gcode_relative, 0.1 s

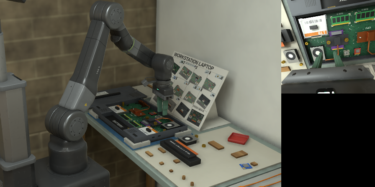R 565 43 87, 0 0 -100, 18 98 0, 35. Base. Camera -621 -1328 827, 58 74 -34, 79 -61 1

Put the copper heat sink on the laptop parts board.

G91 G1 X-1.6 Y24.9 Z-0.4 A0.3 B0.1 C0.4 S35.4
